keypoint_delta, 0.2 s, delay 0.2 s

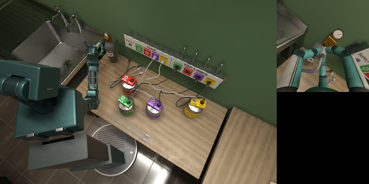R -316 1003 846, 35 35 87, 94 -13 -32, 12, tips 0 -13 149, 15 9 150, -11 6 149. Base. Camera 1293, -2 91 41, 100 2 0

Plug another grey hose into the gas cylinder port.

R500506504498491505516487496t500526483i466480472m533481471 B500500500
